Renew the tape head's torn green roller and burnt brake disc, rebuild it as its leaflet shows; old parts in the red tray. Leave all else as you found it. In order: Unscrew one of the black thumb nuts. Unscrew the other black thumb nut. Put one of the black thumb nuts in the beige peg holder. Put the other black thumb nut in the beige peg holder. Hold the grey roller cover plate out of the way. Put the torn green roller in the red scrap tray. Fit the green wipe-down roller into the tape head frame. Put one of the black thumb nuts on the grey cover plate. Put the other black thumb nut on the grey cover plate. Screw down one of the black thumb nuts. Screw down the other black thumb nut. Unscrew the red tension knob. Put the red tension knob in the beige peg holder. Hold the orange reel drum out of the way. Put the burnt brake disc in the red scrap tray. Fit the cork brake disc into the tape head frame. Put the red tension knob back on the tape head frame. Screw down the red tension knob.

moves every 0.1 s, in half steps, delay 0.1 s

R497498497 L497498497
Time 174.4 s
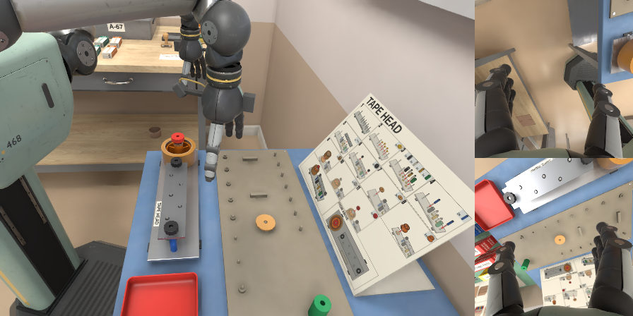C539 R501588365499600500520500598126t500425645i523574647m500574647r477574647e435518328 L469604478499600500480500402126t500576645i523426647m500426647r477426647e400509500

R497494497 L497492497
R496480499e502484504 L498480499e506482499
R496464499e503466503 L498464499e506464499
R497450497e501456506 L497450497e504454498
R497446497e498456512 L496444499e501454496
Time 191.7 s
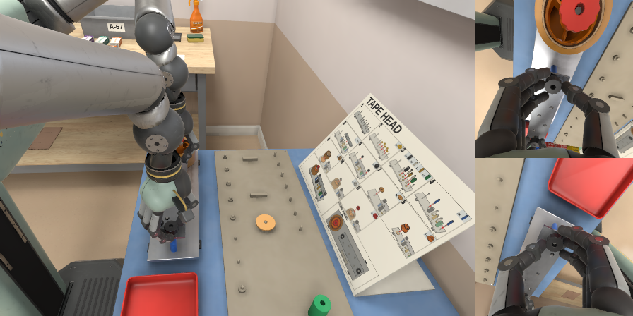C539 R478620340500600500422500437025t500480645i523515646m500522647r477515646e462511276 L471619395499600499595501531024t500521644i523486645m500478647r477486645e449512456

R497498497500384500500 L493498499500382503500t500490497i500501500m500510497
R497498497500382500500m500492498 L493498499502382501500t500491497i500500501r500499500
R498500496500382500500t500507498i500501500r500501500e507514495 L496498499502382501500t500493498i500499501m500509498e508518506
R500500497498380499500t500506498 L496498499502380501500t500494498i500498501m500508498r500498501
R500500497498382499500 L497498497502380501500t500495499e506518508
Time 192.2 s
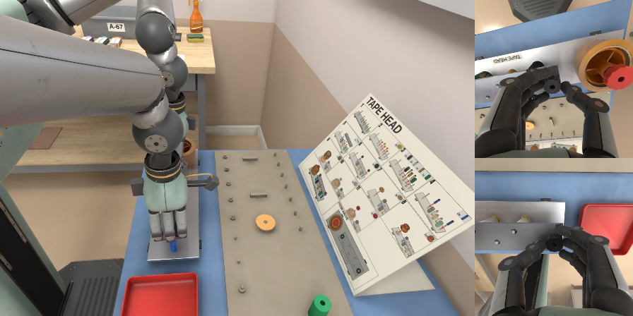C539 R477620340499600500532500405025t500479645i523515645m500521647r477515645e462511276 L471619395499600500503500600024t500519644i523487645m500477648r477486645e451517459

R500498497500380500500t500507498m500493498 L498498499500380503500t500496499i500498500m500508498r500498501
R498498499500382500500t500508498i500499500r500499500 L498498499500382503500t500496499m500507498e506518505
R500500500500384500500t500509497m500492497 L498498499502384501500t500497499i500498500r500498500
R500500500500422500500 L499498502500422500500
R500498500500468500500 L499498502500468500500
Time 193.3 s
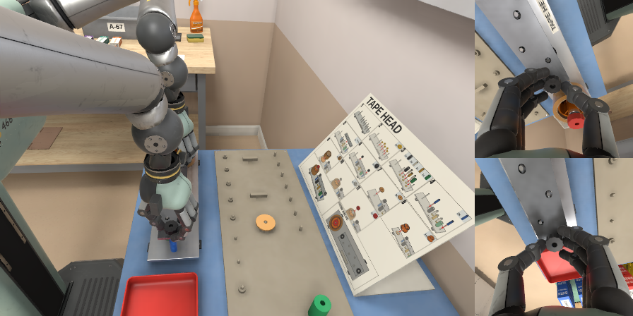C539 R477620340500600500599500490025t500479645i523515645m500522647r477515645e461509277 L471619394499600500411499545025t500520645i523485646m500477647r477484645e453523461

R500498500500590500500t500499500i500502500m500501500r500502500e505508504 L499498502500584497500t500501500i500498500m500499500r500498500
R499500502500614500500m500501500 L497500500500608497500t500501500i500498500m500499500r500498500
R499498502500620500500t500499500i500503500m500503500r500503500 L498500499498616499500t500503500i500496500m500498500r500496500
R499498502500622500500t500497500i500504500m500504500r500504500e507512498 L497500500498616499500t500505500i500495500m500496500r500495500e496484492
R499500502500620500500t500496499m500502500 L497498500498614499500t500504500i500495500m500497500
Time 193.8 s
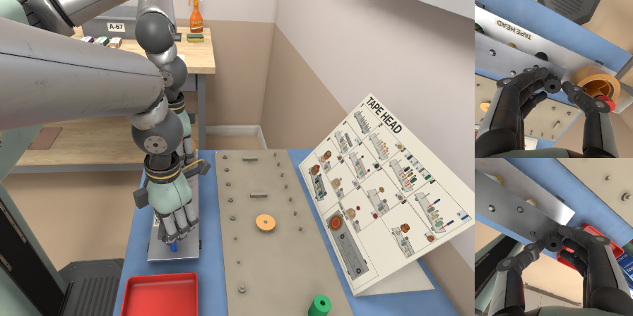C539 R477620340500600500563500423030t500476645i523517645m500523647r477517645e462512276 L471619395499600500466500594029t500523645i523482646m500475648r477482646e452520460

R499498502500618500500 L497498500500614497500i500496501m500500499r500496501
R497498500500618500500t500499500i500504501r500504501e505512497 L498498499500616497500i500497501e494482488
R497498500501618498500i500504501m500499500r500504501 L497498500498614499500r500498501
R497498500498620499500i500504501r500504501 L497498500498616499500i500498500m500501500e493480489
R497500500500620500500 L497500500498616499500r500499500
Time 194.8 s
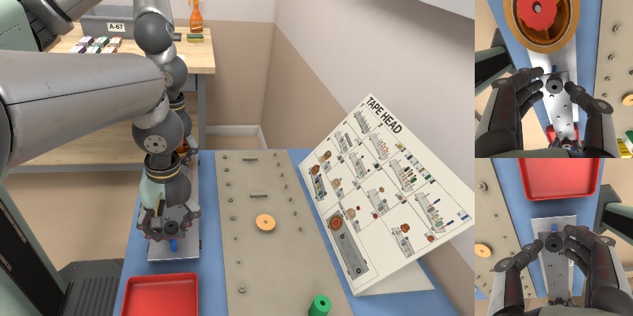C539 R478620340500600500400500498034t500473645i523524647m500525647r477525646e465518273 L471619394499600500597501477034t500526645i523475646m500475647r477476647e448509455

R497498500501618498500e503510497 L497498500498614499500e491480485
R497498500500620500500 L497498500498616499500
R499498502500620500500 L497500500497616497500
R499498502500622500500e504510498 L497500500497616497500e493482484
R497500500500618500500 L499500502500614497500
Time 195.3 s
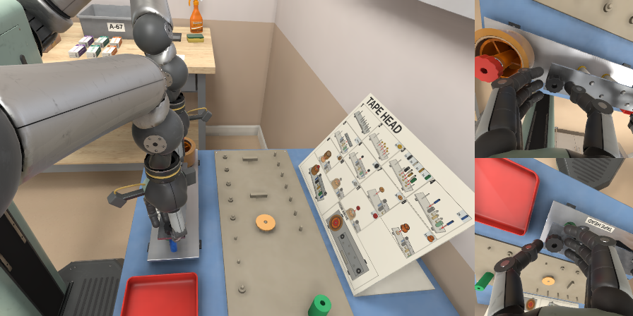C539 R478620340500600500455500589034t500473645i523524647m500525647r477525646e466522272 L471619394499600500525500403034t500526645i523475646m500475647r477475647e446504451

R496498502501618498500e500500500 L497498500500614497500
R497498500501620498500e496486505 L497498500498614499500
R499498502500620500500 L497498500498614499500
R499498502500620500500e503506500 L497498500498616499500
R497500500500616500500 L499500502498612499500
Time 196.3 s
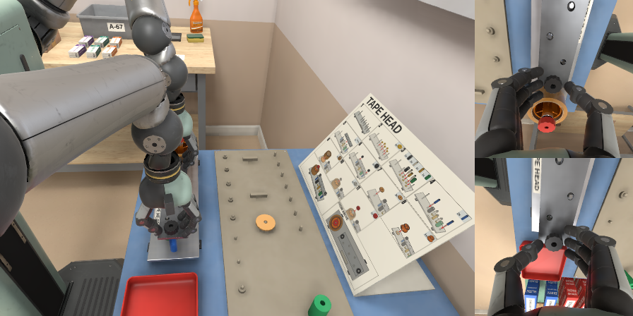C539 R478620340500600500594500534034t500473645i523524647m500525647r477525646e466523271 L471619394499600500402499480034t500526645i523475646m500475647r477475647e441495443

hold
hold
R497498503
R495496503
hold
hold
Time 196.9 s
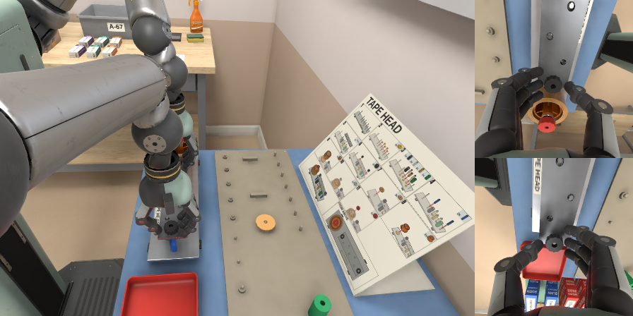C539 R477620340500600500594500534034t500473645i523524647m500525647r477525646e466523272 L471619394499600500402499480034t500526645i523475646m500475647r477475647e442496443

hold
R499500502500498500500t500503500i500497500m500497500r500498500 L497500500500498500500t500497500i500502500m500503500r500503500
R499500502500496500500t500505500i500495500m500494500r500495500 L497500500500496500500t500495500i500505500m500505500r500505500
R499498502500494500500 L499498502500494500500t500495500m500506500
R497498500500486500500t500505500i500496500m500499500r500495500e497494503 L497498503500486500500t500495500i500505500m500501500r500504500
R497498500500446500500t500505498i500498499m500496498r500499499 L496498502500448500500t500495498i500501499m500503498r500502499
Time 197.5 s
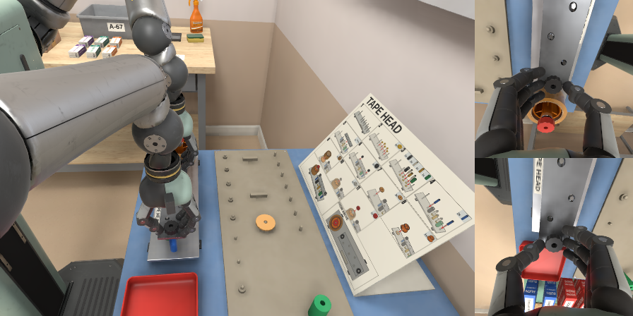C539 R477620340500600500593500536028t500477645i523521647m500522647r477521646e466523272 L471619394499600500403499478028t500523645i523479646m500477647r477479647e442496443

R497498500500404500500t500516494i500493498m500490497r500494498 L497498500500406500500t500485494i500506498m500509497r500506498
R499498502500386500500t500524489i500489496m500484495r500490496e498488506 L497498500502388501500t500478489i500509496m500514495r500510496
R499498502498382499500t500521491m500485495 L499498502502384501500t500481491i500508497
R499496504498382499500i500493498m500483495r500493498 L500498503502384501500t500482492i500506498m500515495r500507498e511518514
R498496506500382500500t500516494i500498500r500498500 L501498506502382501500t500484494i500502500m500516496r500502500
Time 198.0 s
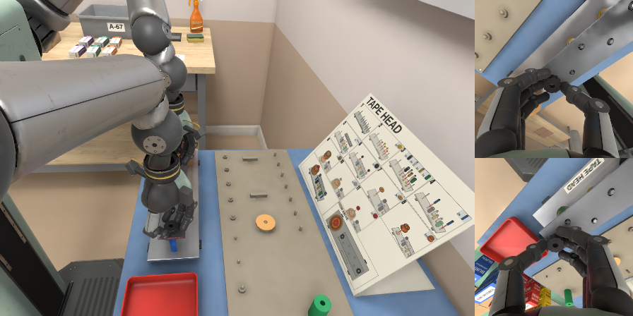C539 R477620339500600500537500593023t500482643i523511643m500523647r477512643e465520272 L471619394499600500448499414023t500518643i523488643m500477647r477488643e444500447

R498496506500382500500t500513495i500501501m500486496r500501501e497488507 L499496507502382501500
R498496506500382500500t500511497i500503502m500487497r500503502 L499496507502382501500t500486495i500499501m500515496r500499501
R495496506498380499500t500508497i500504501m500488497r500504501e498486509 L497498507502382501500t500487495m500514496r500498501e509518515
R493498505497380500500t500507497i500504501m500490497r500504501e498486512 L497498507502382501500t500488496i500498501m500512497r500498501e507518513
R493498505497380500500t500506498i500504501m500491498r500504501e500488510 L495498506502384501500t500490497i500497501m500510497r500497501e509520515
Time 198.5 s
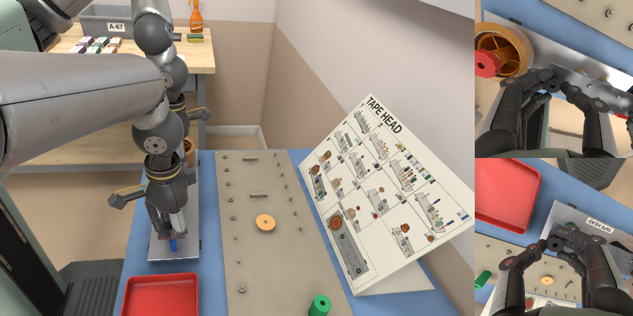C539 R478620340500600500433500575024t500481644i523511644m500522647r477512644e464517273 L471619394499600500553501415023t500519644i523489644m500478647r477490644e447505452

R495498503500380500500t500505498i500503501e498490506 L495498506502384501500t500491497i500497501r500497501e509522515
R495498503500380500500t500508498i500501501m500491498r500501501 L495498506502382501500t500492497i500497501m500509497r500497501e510520513
R494498501500380500500t500509497m500490497 L493498505502382501500t500493498i500497501m500508498r500497501e508522512
R494498501498380499500t500511497i500499500r500499500 L493498505502382501500e508522512
R494498501498380499500 L493498505500382503500e508522509
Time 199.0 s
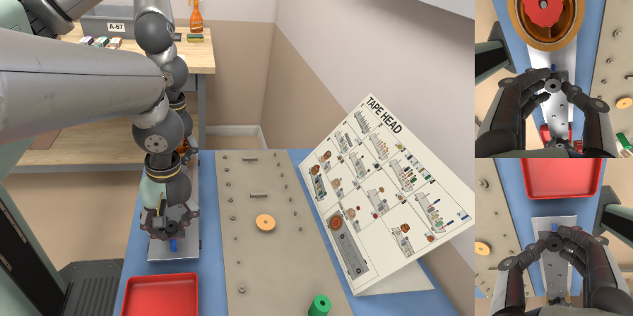C539 R478620340500600500404500473025t500479645i523514646m500521647r477515645e463513275 L471619394499600500600501507024t500520645i523485645m500478647r477486645e449511455

R494498501497382500500t500510497m500491498 L493498505500382503500t500492497e508520509
R494498501497380500500t500508497m500492498 L493498502500382503500t500491497i500501500m500509498r500501500e508522509
R494498501500380500500t500507498i500501500r500501500 L493498502502382504500
R496498499500380500500t500506498m500493498e504510495 L494498501502382504500
R496498499500380500500t500505498i500502500 L493498499502384501500m500510497
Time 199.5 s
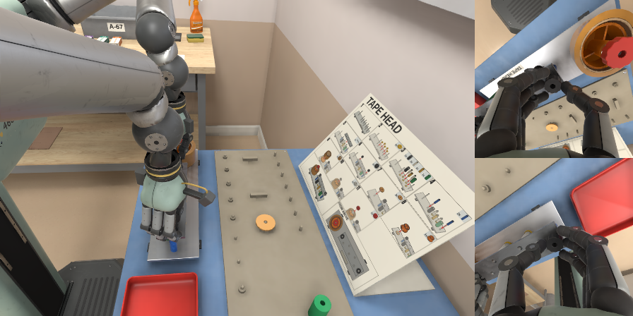C539 R478620340500600500482500402025t500480645i523514645m500522647r477515645e462510277 L471619395499600500538501592024t500520644i523485645m500478647r477486645e451516458

R497498497500382500500r500501500 L493498499502384501500t500493498m500509497e505516507
R496498499498382499500m500492498 L496498499500384503500t500494498i500499500m500508497r500499500
R497498500498382499500t500508498i500499500m500491498 L496498499500384503500t500495499m500508498
R498498499500382500500t500510497i500498500m500490497r500498500 L496498499502384501500e506516505
R498498499500390500500m500489497 L498498499502392501500m500509498
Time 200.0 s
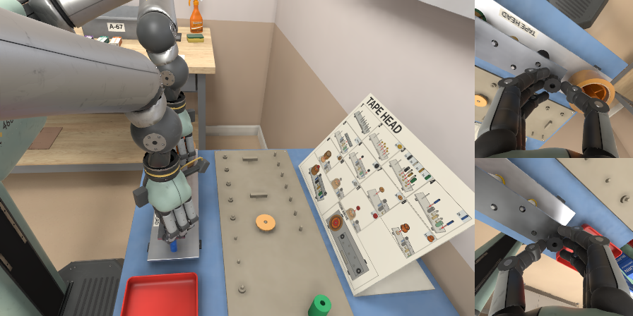C539 R477620340500600500580500440025t500479645i523515645m500522647r477516645e462510277 L471619395498600500436499576025t500520645i523485645m500477647r477486645e452522461

R498498499500432500500 L498498499500434500500
R500498500500474500500t500508498m500491498 L498498499500474500500
Rt500506498i500501500m500492498r500501500 Lt500495499i500499501m500507498
Rt500505498r500502500 Lt500496499r500499501
Rt500504499m500495498 Lt500497499m500505498r500499500
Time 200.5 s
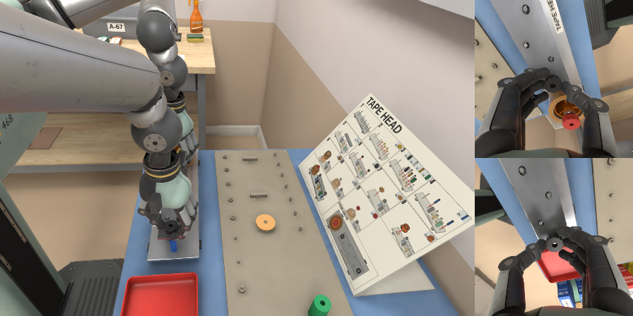C539 R477619340500600500599500489025t500480645i523514645m500522647r477514645e461508277 L471619395499600500406499534025t500520645i523484645m500478647r477485645e453523461

Rt500501500m500498500r500499500 L497500500500502500500t500499500i500501500m500502500
R497500500500512500500t500501500i500499500m500501500r500499500 L497500500500512500500t500500499i500501499m500499500
R497500500500552500500t500500499i500501500e502502504 L497498500498552499500t500501500i500500499
R497498500500594500500m500501500r500501500 L498498499498594499500i500499499m500499500r500499500e495484493
R497498500500614500500t500499500i500502500m500501500r500502500 L499500502500612497500t500501500i500498500m500499500r500498500
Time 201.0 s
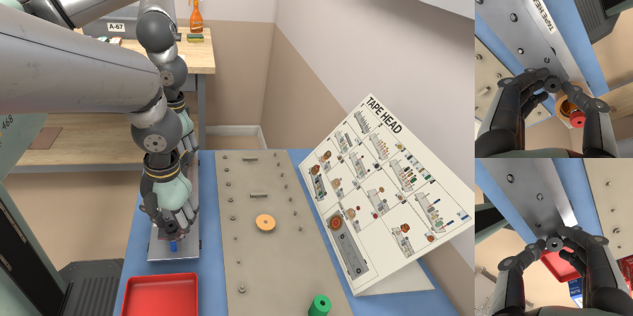C539 R477620340500600500593500463028t500478645i523515645m500523648r477515645e461509277 L471619394499600499418499558028t500522645i523484645m500476648r477484645e453523461

R499500502500620500500t500497500i500503500m500503500r500504500 L499500502500616497500t500503500i500496500m500497500r500496500
R499500502500620500500t500494500i500508500m500504499r500507500e508514496 L497498500498618499500t500505500i500494501m500496500r500494501e496480492
R498498499500618500500t500495500i500508501m500502499r500507501 L497498500498618499500i500494501m500498499r500494501
R497498500500618500500t500497500m500500499r500506501 L497498500500616497500i500495501m500501499r500495501
R497498500500618500500t500499500e505512497 L497500500500616497500e494482488
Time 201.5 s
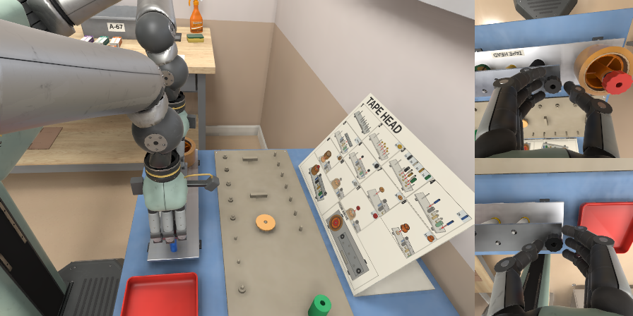C539 R477619340500600500508500400036t500473645i523522646m500526647r477522646e463512276 L471619395499600500514500599035t500526645i523478646m500473647r477478646e451518459

R499498502501618498500t500501500m500499500 L498498499498616499500
R497498500501620498500i500501500e504510495 L498498499498618499500r500498500
R497500500500620500500i500501500 L499498502498616499500r500499500
R499498502500620500500r500501500 L497498500498618499500e492478488
R499498502500620500500 L497500500500618497500
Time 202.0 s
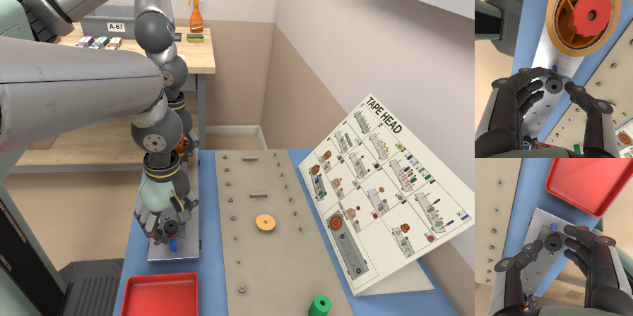C539 R477619340500600500414500449034t500474645i523524646m500525647r477524646e464515274 L471619394498600500594502533035t500527645i523476646m500474647r477475646e450513457

R497498500500618500500e504508498 L497498500500618497500
R497500500500618500500 L497498500498616499500
R497500500500618500500 L497500500498616499500e492480488
R497498500500620500500 L499500502498618499500
R497498500501618498500e504510498 L499498502498616499500
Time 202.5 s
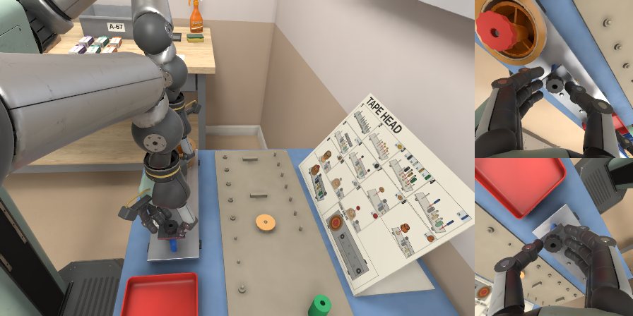C539 R477620340500600500411500545034t500474645i523524646m500525647r477525646e465519273 L471619394499600500579501439035t500527645i523476646m500475647r477475646e447507453

R497498500501620498500 L497498500498618499500
R497498500502620501500e504510498 L496498502498618499500e491480482
R499498502502620501500 L496500502498618499500
R499498502500618500500 L497498500497616497500
R497500500500618500500e501492506 L497500500497616497500e490482481
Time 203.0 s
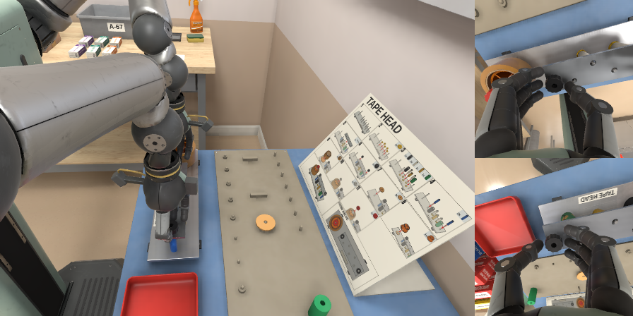C539 R477619340500600500513500599034t500474645i523524646m500525647r477525646e466522272 L471619394498600500471500404035t500527645i523476646m500475647r477475646e445502449

R497500500500620500500e497482507 L500498500498618499500
R496498502500620500500 L497498500500618497500
R497498500501612498500e503508500 L497498500498610499500
R498498499501570498500 L499500502498568499500
R499498502500524500500 L499500502498524499500
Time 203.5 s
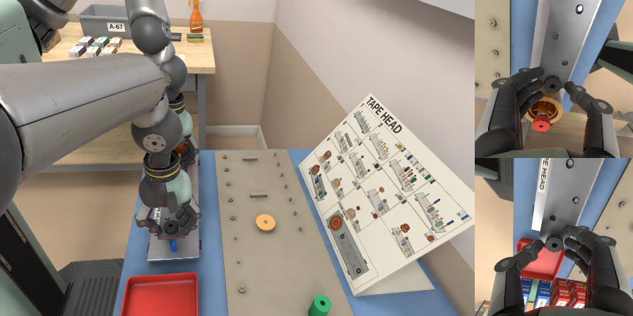C539 R477620340500600500592500539034t500474645i523524646m500525647r477525646e466521272 L471619394499600500403499475035t500527645i523476646m500475647r477475646e442496443

hold
L499498502500500500500
L497498500
Rt500502500i500499500m500498500r500499500 Lt500497499i500501500m500502499r500501500
R497498500500498500500t500505500i500496500m500495500r500496500 L497498500500498500500t500494499i500504500m500506499r500505500
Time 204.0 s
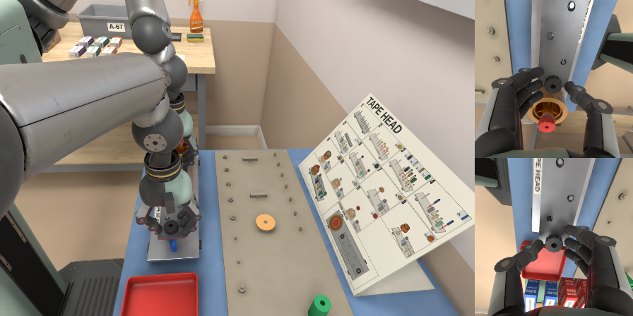C539 R477620340500600500594500535034t500474645i523524646m500525647r477525646e466521272 L471619394499600500402499480034t500527645i523476646m500475647r477475646e442496443

R497498500500496500500m500495500 L499498502500496500500t500494500m500505500
R497498500500494500500t500505500i500496500m500495500r500496500 L499498502500494500500i500504500m500504500r500505500
R497498500500486500500t500501500i500499500m500499499r500499500 L496500502500486500500t500498500i500501500m500501500r500501500
R497498500500448500500t500510497i500496499m500494498r500496499 L496500502500448500500t500488495i500505498m500506498r500505498
R497498500500406500500t500520491i500491497m500488496r500491497e498492506 L497498500502406501500t500478490i500510497m500512496r500510496
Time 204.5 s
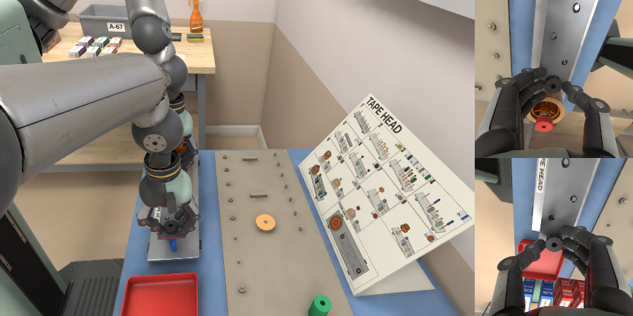C539 R477619340500600500590500545027t500478645i523520646m500522647r477521646e466521272 L471619394499600500405499470027t500522645i523480646m500477647r477481646e442496444

R499498502498384499500t500524489i500488496m500485495r500489496 L499498502502386501500m500514495r500510496
R499498504498382499500t500520490i500492497r500492497e497488507 L500498503502384501500t500480491i500508497m500516495r500509497e512520517
R499498504500380500500t500518493i500495499m500483495r500496499 L501496506502382501500t500483493i500504499r500504499
R498496506500380500500t500515494i500500501r500500501e498488506 L501496506502382501500t500485494i500501500m500516496r500501501
R497496507500380500500t500513495i500501501m500484495 L499498507500380500500t500487495i500499501m500515496r500498501
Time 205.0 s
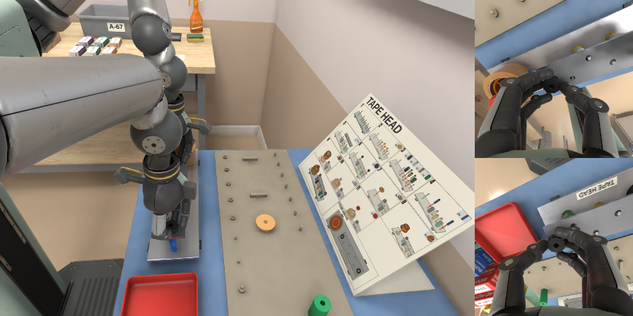C539 R477620339500600500504500600024t500483643i523509643m500524647r477510643e465519273 L471619393498600500478500402023t500518643i523491643m500476647r477492642e445501448

R497496507498380499500t500511496i500503501m500487497r500502501e498486512 L497496507500382500500t500489496i500497501m500512497r500497501e507518516
R495496506497382500500t500510497i500503501m500488497r500503501e497486510 L497496507502384501500t500491497i500497501m500510497r500497501e506516512
R493498505499380502500t500508497i500504501m500490498r500504501e497488510 L497498507502382501500t500492498i500496502m500509498r500496502e510520513
R493498505500380500500t500507497e498488509 L495498506502382501500t500493498m500509498e511522514
R493498502498382499500t500507498i500503501m500492498r500503501e498488509 L495498506502384501500i500497501e510522513
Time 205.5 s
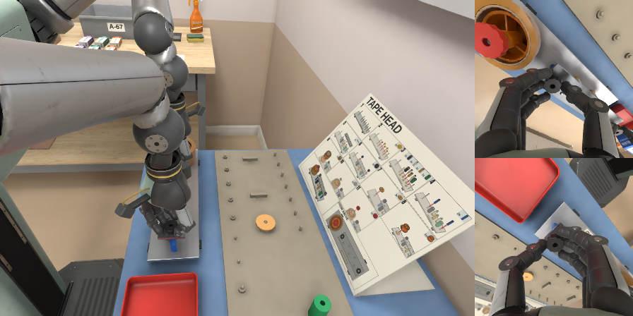C539 R478619340500600500412500548025t500480645i523513644m500523647r477514644e464515274 L471619394499600500577500436024t500520645i523487645m500478647r477488644e447506453

R493498502498380499500m500491498 L493498505500382503500t500493497m500507498r500498500e508522512
R493498502499380502500t500510497 L493498505500382503500t500495498i500498500m500506498r500498500e508522512
R494498501499380502500i500499500 L493498505500382503500i500498500e508522512
R494498501500382500500i500499500 L495498503503384503500t500493498e510522510
R494498501500380500500i500500499 L495498503503384503500t500490497i500501500m500507498r500501500
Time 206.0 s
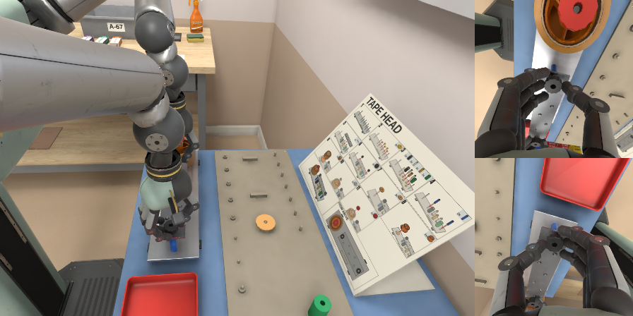C539 R478619340500600500412500452025t500479645i523515645m500522647r477516645e462512276 L471619394499600499596501529025t500521645i523484645m500478647r477485645e449511456

R494498501498380499500t500509497i500501500 L493498502502382501500t500489497i500502500m500508498r500502500e508522509
R496498499498382499500t500508497e503502503 L494498501500384503500t500489496m500509497
R496498499500382500500 L494498501500384503500t500490497
R497500497500382500500 L496498499502384501500t500493497m500508498r500499500e508520509
R497498497500380500500 L496498499502382501500t500494498i500499500m500507498
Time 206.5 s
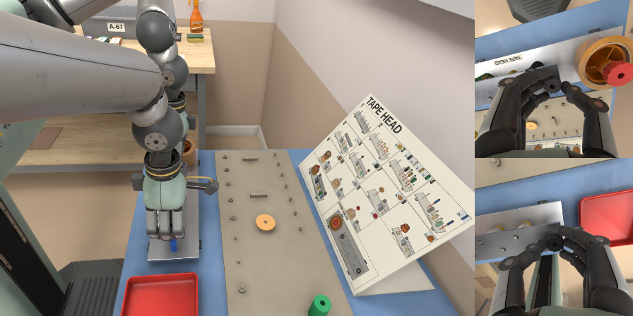C539 R477619340500600500516500401025t500480645i523515645m500522647r477516645e462510276 L471619395499600500506500600024t500519645i523486645m500477647r477487645e451517459

R497498497498382499500 L496498499502384501500t500496498i500498500m500507498r500498500e506518508
R498500499498382499500e508514496 L497498497500384503500t500497499i500498501m500506498r500498501
R498498499500382500500 L498498499502384501500m500508498
R498498499500388500500t500509497i500499500m500490497r500499500 L498498499502390501500t500494498m500509497r500500501e505516504
R500498500500432500500t500510497 L497498500500432500500t500493498i500501500r500501500
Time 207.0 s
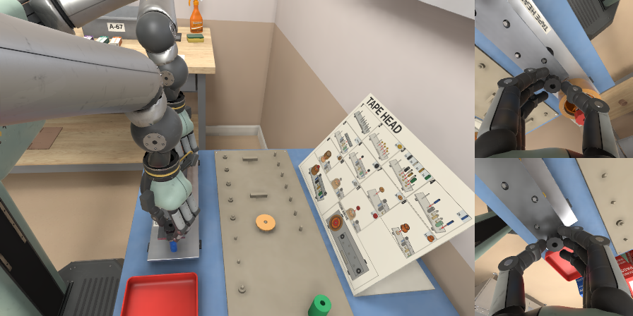C539 R477619340500600500595500469025t500480645i523515645m500522647r477516645e462511276 L471619394499600500415499553025t500520645i523484646m500477647r477484646e453522460

R499498502500474500500 Lt500492497i500502499r500502499
L499498502500496500500t500492498
Lt500494498m500508498
Rt500506498m500493498 Lt500495499m500507499
R500498500500502500500t500502499m500498499 L500498500500502500500t500498499i500499500m500502499
